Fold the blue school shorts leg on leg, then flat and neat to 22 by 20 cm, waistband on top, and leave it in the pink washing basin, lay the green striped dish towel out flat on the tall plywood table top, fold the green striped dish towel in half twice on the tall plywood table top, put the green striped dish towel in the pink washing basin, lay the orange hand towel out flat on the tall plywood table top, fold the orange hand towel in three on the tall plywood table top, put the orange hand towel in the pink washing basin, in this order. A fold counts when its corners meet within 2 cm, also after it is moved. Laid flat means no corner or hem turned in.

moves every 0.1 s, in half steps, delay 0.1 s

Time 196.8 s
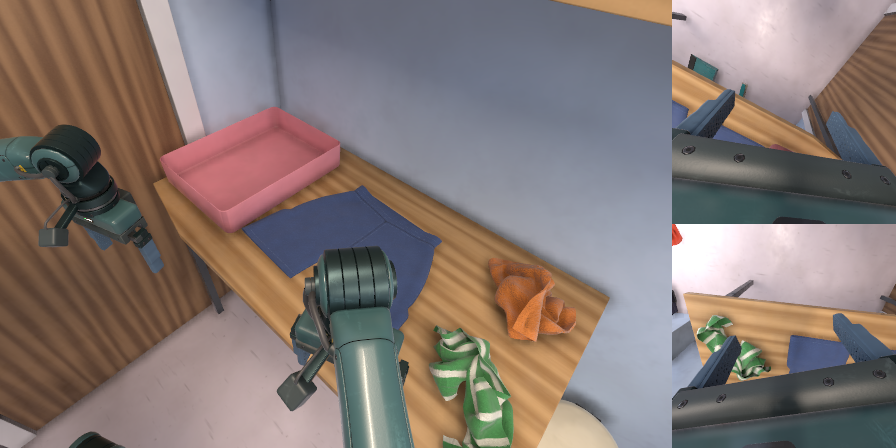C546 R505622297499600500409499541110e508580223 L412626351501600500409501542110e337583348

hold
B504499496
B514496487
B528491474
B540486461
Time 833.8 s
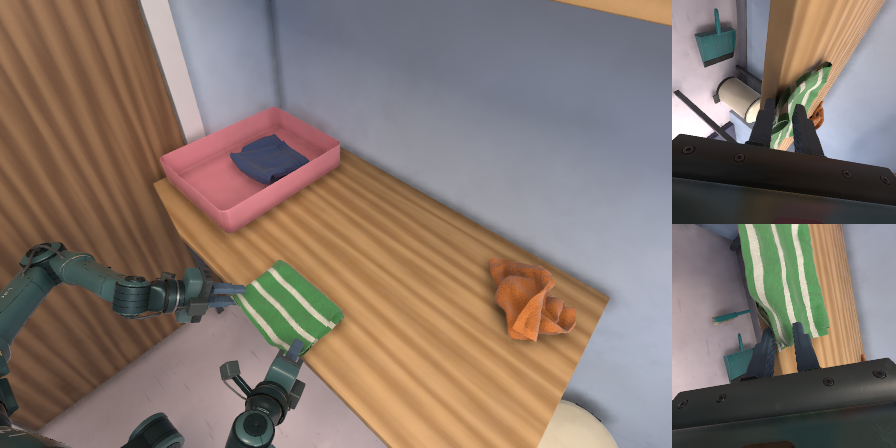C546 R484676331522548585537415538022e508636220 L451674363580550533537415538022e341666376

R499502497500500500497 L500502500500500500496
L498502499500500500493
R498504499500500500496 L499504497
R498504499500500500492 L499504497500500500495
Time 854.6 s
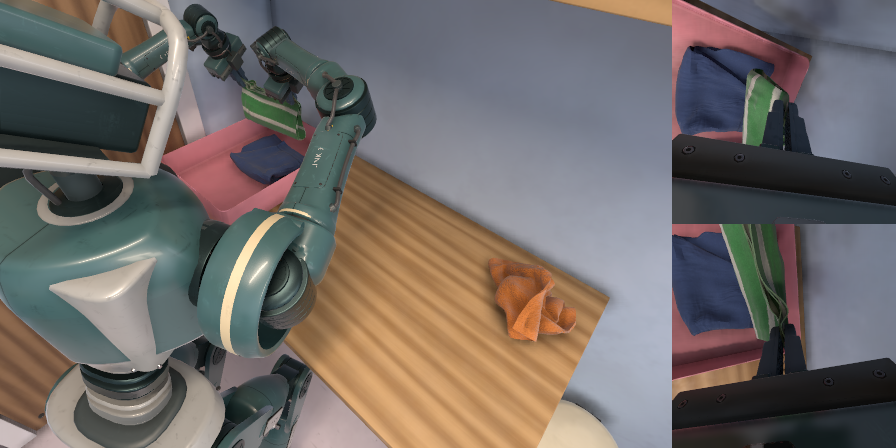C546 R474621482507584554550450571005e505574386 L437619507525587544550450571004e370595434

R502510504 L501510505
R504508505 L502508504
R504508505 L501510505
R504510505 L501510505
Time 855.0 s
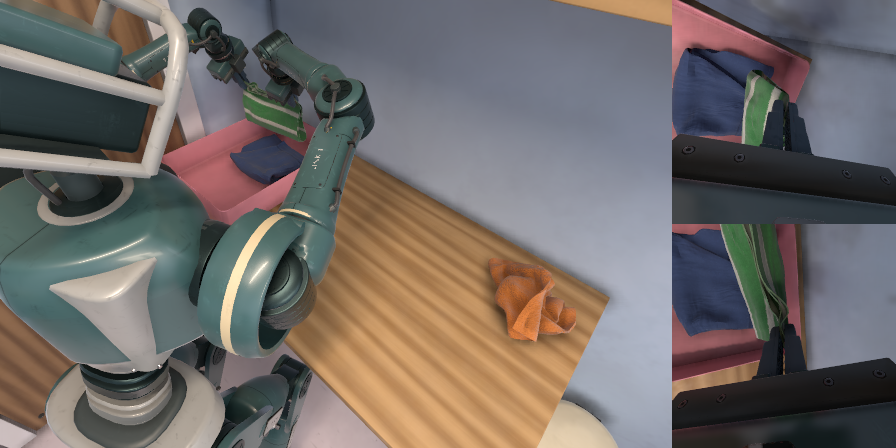C546 R475622483507584554549450571005e505575387 L437621507523587545549450571004e372595434

R504510505 L501510505502498501500
R503510507 L501510505
R503510507 L501510505
R506510506 L503510507500500500500
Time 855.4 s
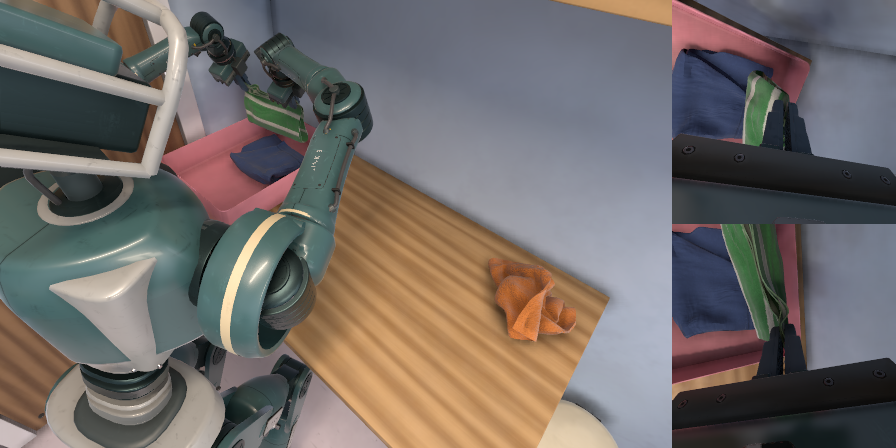C546 R475625484507584554549450571005e504577387 L438623509522586545549450571004e372596434

R506508506 L504510505
R504508505 L504508505
R503510507 L502508508
R503510507 L502508508
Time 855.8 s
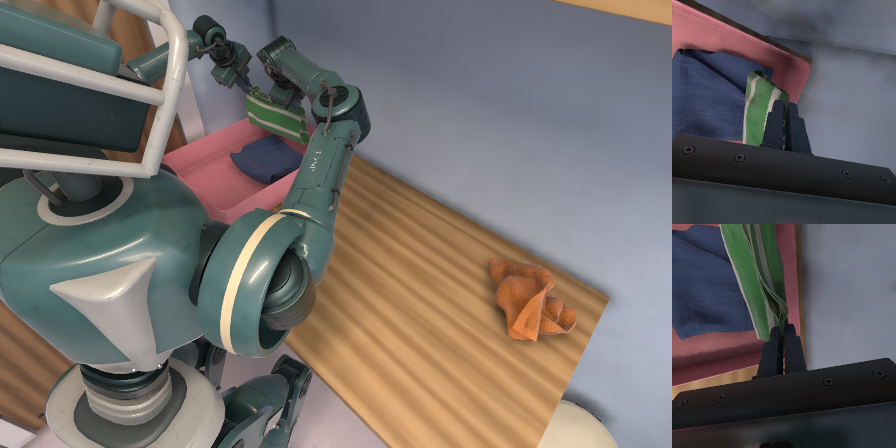C546 R476627485507584554549450571005e504578388 L438625510523586545549450571004e374597434

R503508507 L503510507
R504508505 L503508507
R503508507 L503508507
R503508507 L503508507
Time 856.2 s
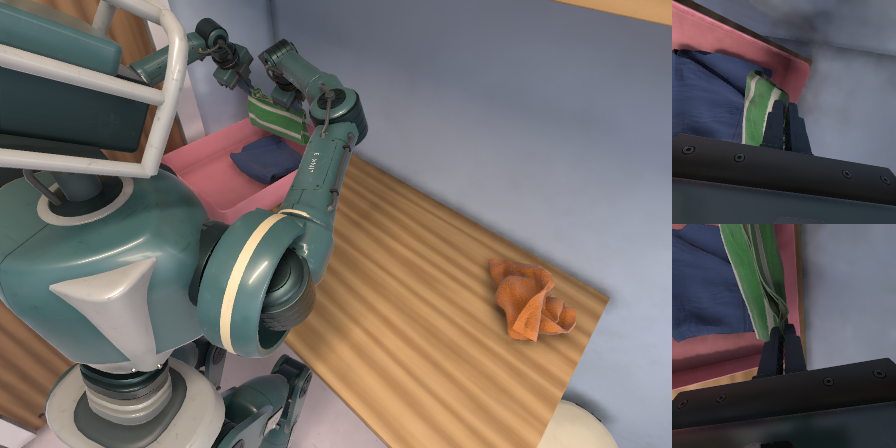C546 R477628487507584554549450571005e503580389 L439627511522586545549450571004e376597434

R503508507 L502508508
R506508506 L502508508
R505508508 L505508508
R503508507 L505508508
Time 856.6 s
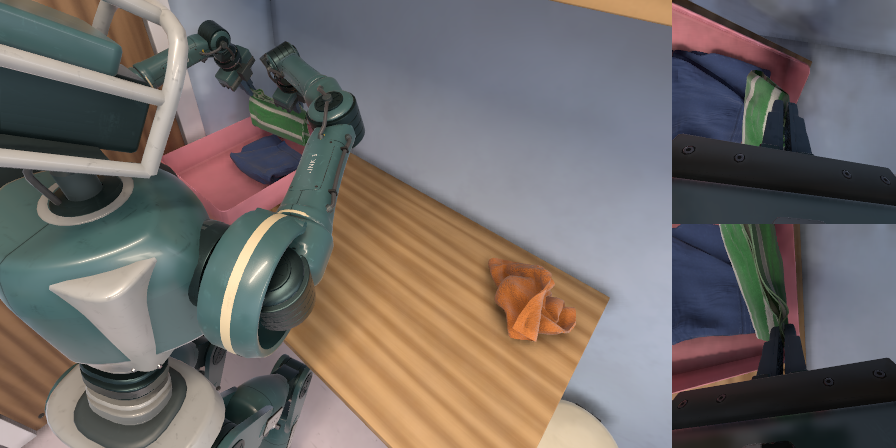C546 R478630488507584554549450571005e501581389 L440629513523586545549450571004e378597434

R503508507 L502508508
R503508507 L502508508
R504506505 L503506507
L501504503
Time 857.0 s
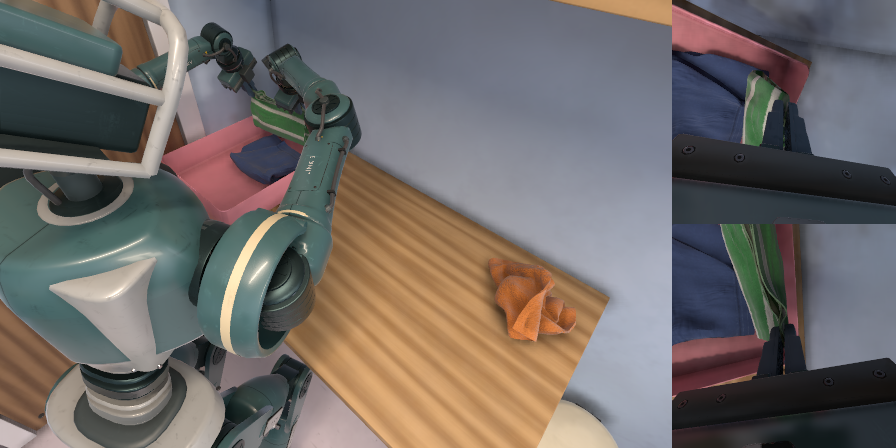C546 R478632490507584554549450571005e500583390 L441630514523586545549450571004e380598434

hold
R500500500
hold
hold
hold
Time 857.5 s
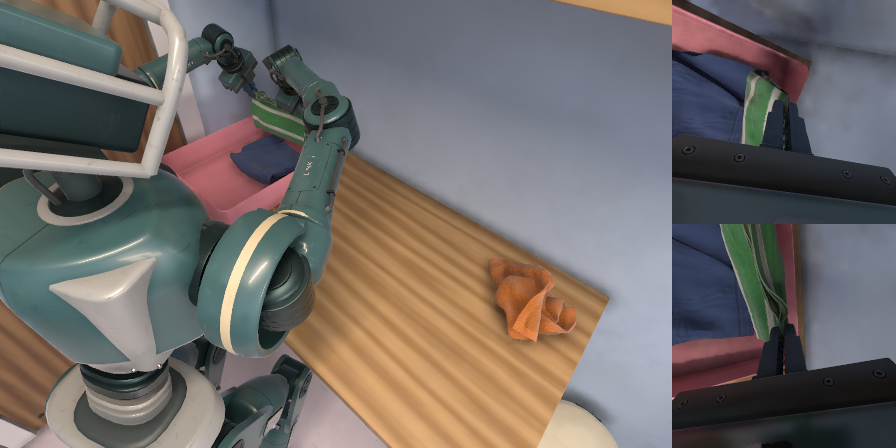C546 R478632490507584554549450571005e500583390 L441631515522586545549450571004e380598434

hold
R500502500 L499502502
R498506499498502499500 L501506503499502502500
R497510498498504499500 L500510504
R497510498498504499500 L498512503499502502500
R494510499496504500500 L496512502497502501500
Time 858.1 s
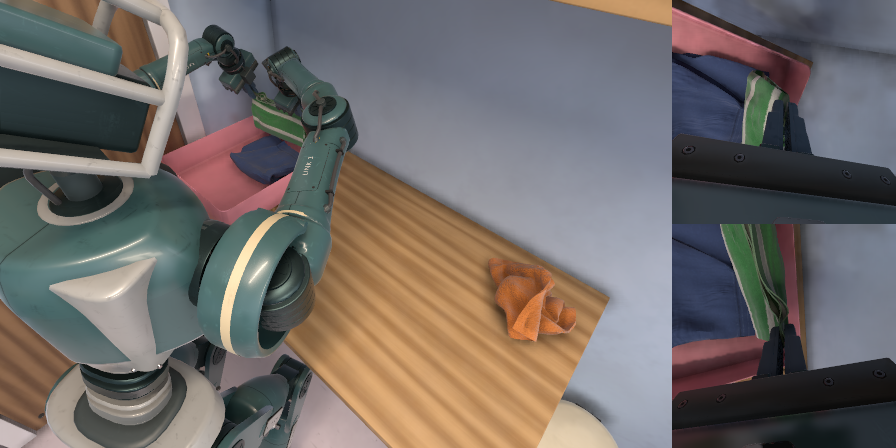C546 R478634490509584553550450571005e499584390 L441632515522587544550451571004e381598434

R495510497 L497512501497504501500
R495512497498502499500 L497510501
R498510496498502499500 L498510499
R497510493 L497508498
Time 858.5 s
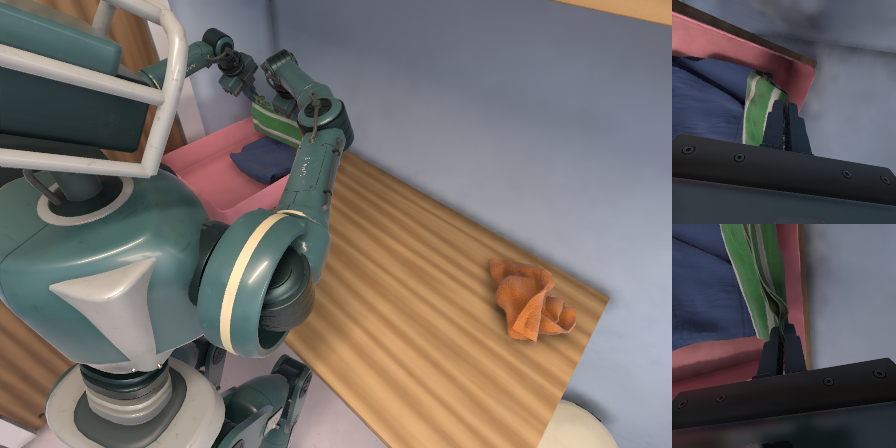C546 R477636489510585551552451571005e497585391 L440635515523587543552452571004e381599434

R495510492500502500500 L497510498
R497510493 L498508496500502500500
R497508493 L498510496
R497508493498500499500 L496510495
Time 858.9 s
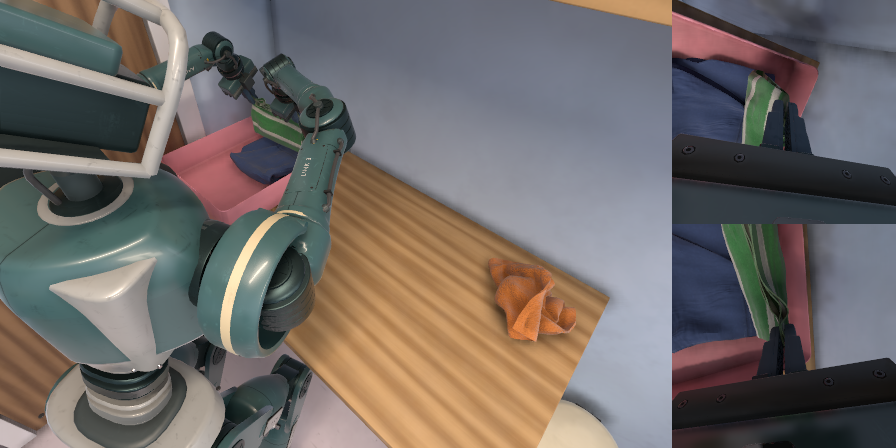C546 R476638488510585551552451570005e499585390 L440637515524587543552452570004e379600434

R495508492 L494508494
R495508492498502499500 L495506492
R495508492 L493506491
R493508491 L493508491
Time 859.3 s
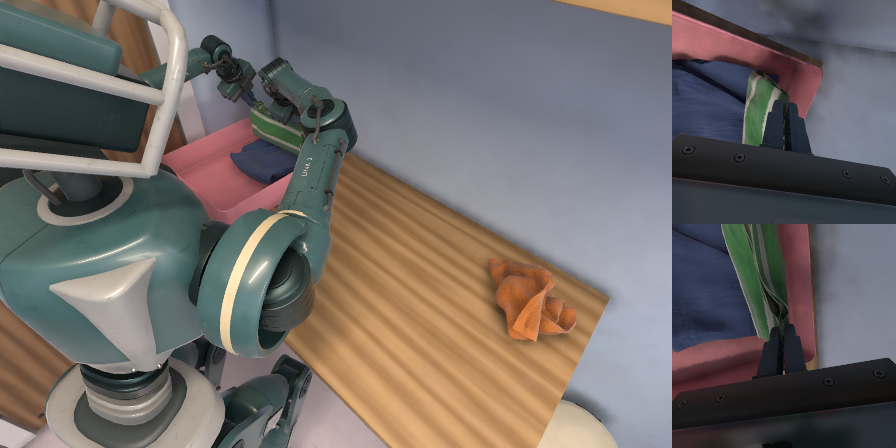C546 R475640487511586551553452570005e499585390 L439638513524587543552452570004e376602434

R495506492 L492508493
R495506492 L494508494
R496508491 L495508492
R496508491 L495508492
